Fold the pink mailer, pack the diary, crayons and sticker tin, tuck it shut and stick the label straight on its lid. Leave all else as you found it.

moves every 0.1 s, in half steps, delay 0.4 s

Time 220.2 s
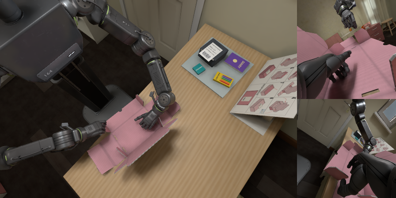C569 R424700287506600504581493559021t514516591i514562592m505537563r492534556l483532550e335644249 L479719298469594491558527577000t556425572i519450597m504453601r490451598l475456585e483659381

hold
R504502494
R506504493
R508504493
R507504495
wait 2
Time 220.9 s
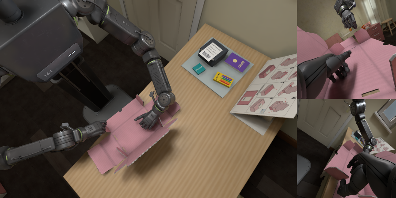C569 R425700287506600504581493559021t514516591i514562592m505537563r492534556l483532550e336644249 L479719298469594491558527577000t556425572i519450597m504453601r490451598l475456585e483659381

R499522513500508500500
R496542527500516500500
R494550535500518500500
R495542530500516500500
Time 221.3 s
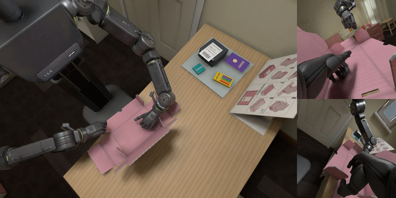C569 R425701286506600504581493559021t514516591i514562592m505537563r492534556l483532550e336644249 L479719298469594491558527577000t556425572i519450597m504453601r490451598l475456585e483659381

R498526518500510500500
hold
hold
Rt500503500i500497500
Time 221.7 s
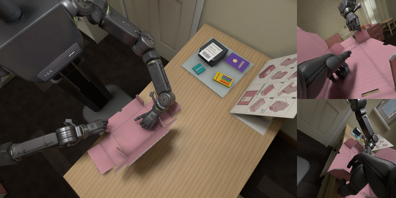C569 R424706290506600504585493553021t514516591i514562592m505537563r492534556l483532550e335648252 L479719298469594491558527577000t556425572i519450597m504453601r490451598l475456585e483659381

Rt500505500i500495500
Ri500495500
Rt500504500i501495500
Ri501495500
Ri500495500
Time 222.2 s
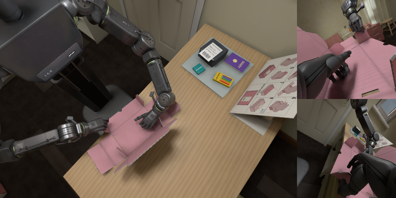C569 R424709293507600503587492549021t514516591i514562592m505537562r492534556l483532550e334651254 L479719298469594491558527577000t556425572i519450597m504453601r490451598l475456585e483659381

Rt500502500i500495500
Rt500503500i500495500
Rt501504500i501495500
Rt501504500i501495500
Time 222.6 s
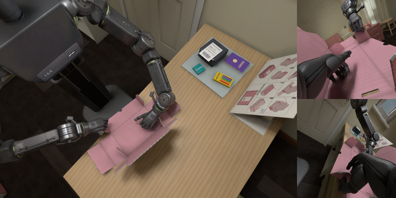C569 R424709293507600503587493549012t514522591i515556592m505537562r492534556l483532550e334651254 L479719298469594491558527577000t556425572i519450597m504453601r490451598l475456585e483659381

Ri501495500
Rt500503499i501495499
Rt500503499i501495499
Rt500501498i500498498r500500499l500500499
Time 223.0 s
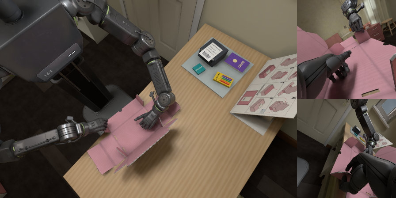C569 R424709293507600503587493549006t514525591i515550592m505537562r492534556l483532550e334651254 L479719298469594491558527577000t556425572i519450597m504453601r490451598l475456585e483659381

Rt501506496i501495496m500500498r500500498l500500498
Rt501511493i501491493m500500497r500500497
Rt502514492i502489492l501500498
Rm500500497r500500497l501500498
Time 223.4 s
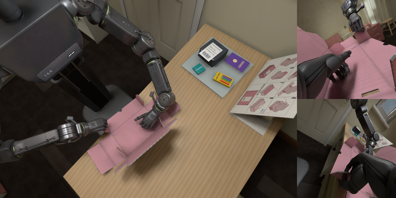C569 R424709293507600503587493549000t515528591i516544592m505537562r492534556l483532550e334651254 L479719298469594491558527577000t556425572i519450597m504453601r490451598l475456585e483659381

Rt502515493i502488493
Rm500500497r500500498l500500498
Rt502515492r500500498l500500498
Ri503488491m500500497r500500498
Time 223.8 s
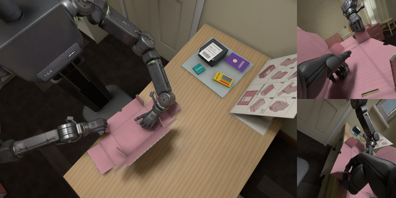C569 R424709293507600503587493549000t515529589i517541589m505537561r492534553l482533548e334651254 L479719298468594491558527577000t556425572i519450597m504453601r490451598l475456585e483659381

hold
R508498493t503516491m500500498r500501498l500501498
R516492485m500500498
R525486475
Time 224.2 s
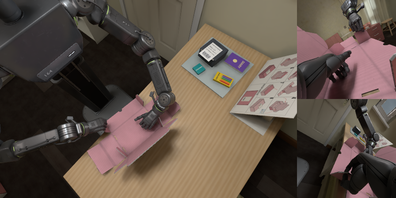C569 R424709293507600503587492549000t514529590i516541590m505538558r492533551l483533546e334651254 L479719298468594491558527577000t556425572i519450597m504453601r490451598l475456585e483659381

R532484466m500500498r499501499l500501499
R541486458
R547490456
R550496452
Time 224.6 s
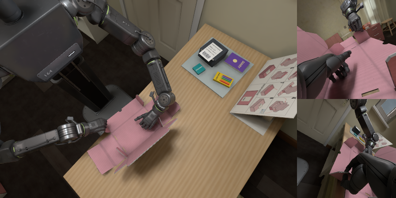C569 R425708292507600503587492549000t514529590i516541590m505538555r492534549l482534544e334651254 L479719298468594491558527577000t556425572i519450597m504452601r490451598l475456585e483659381

R549504450t503515492i503487489m500500499r500501499l500501500
R547514449
R543524451
R537532457
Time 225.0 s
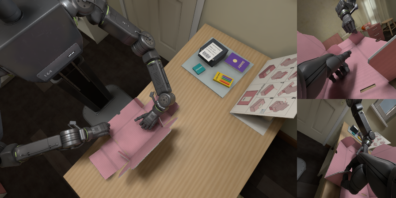C569 R431705286506600504587493549000t514529590i516542592m505538553r491535548l482534543e339650252 L479719298468594491558527577000t556425572i519450597m504449602r490451598l475456585e483659381

R531532464
R525528471500502500500t504516492i502488491
R519528477
hold
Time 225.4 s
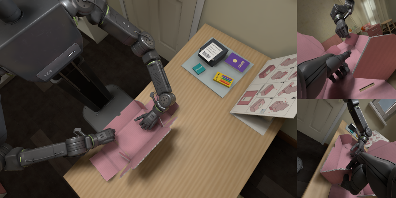C569 R438707278506600503587493550000t512529590i517541591m505538552r491536547l482535543e345650250 L479719298468594491559527576000t556425572i519450597m504449602r490451598l475456585e483659380

R508522493
hold
hold
R501516497
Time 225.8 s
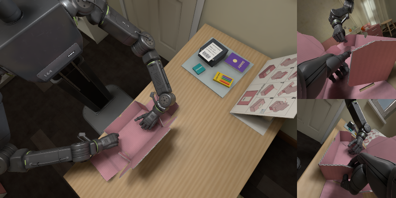C569 R442709274506600504587492549000t513528590i517541590m505539551r491536547l482535543e349651250 L479719298467594491559527576000t556425572i519450597m504449602r490451598l475456585e483659380

R501518497500498500500
R505522491500490500500 L497524499
R509528484500480500500 L495526493506506509500
R511532479499482498500 L494526490
R512534476 L495526487506508509500
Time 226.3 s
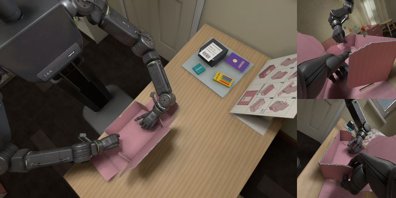C569 R442709273506600504587493549000t513528590i517541590m505539551r491536547l482535543e350651250 L479719298467594491559527576000t556425572i519450597m504449602r490451598l475456585e483659380

R511536479 L496526489
R511536479
R508536482
R508534486
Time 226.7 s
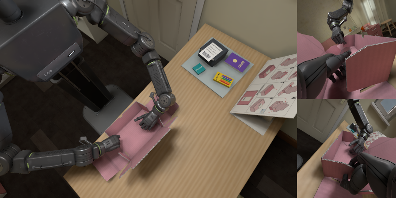C569 R443710272506600505582493556000t514529590i517541590m505538550r491536547l482535543e352651249 L479719297468594491559527576000t556425572i519450597m504451601r490453598l475456585e482659379

R505528491
hold
hold
hold
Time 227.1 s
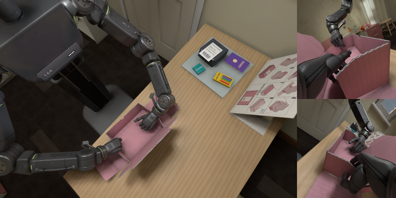C569 R445713269506600505581492558000t515529590i517541590m505538550r491536547l482535543e355652250 L479719296469595491560527576000t556425572i519450597m504453600r490455597l475456585e482659379

R503524497
R504530494 L499526496504506511500
L499526496494506507500
L499528498482506503500
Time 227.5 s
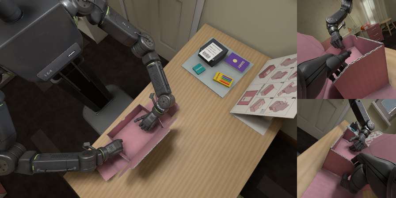C569 R445715267506600505581492558000t515530589i517541590m504538550r491536547l482535543e356652250 L478719296469595491560527576000t556425572i519450597m504453600r490455597l475456585e482659379

L500530500474506499500
L502528499470506499500
L502528499469504497500
L502528499470502495500
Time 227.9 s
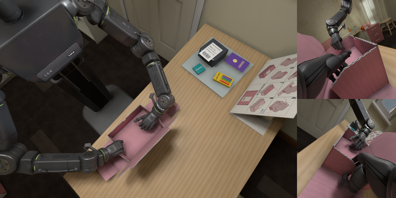C569 R446717266506600506581492558000t515530589i517542590m504538550r491536547l482535543e356653251 L478719296470595488560529574000t556425572i519450597m504454599r490456596l475456585e482660379

L501526497480502497500
L501524497
hold
hold
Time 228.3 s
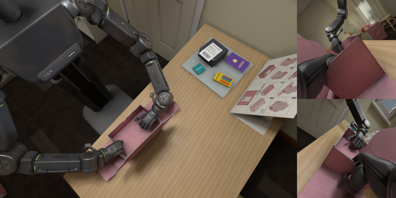C569 R446717266506600506581492558000t516530589i517542591m504538550r491536547l482535543e356653251 L479720296473592470564540566000t556425572i519450597m504454598r490454598l475456585e479663383

hold
Rt500507497i501493496m501500501
R499514503t501500500i500499500m500500501
R497512503t500499500i500501500
R498510505t500498500i500502500m500500501
R498506505t500497500i500503500
R498500505t500497500i500504500
